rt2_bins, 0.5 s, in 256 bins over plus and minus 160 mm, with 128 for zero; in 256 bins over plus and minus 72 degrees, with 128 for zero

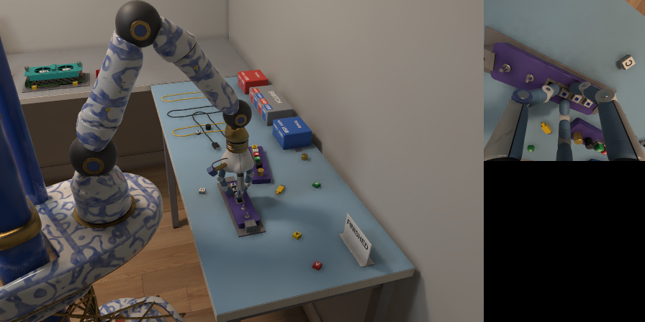R 388 -156 38, 0 0 -100, 47 89 0, 22, tips 0 -18 147, 16 9 147, -18 11 147. Base. Camera -258 -909 806, 55 63 -55, 76 -66 1

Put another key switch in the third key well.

0 128 128 136 128 128 128 214 128 128 128 128 128 128 130 126 128 128 128 128
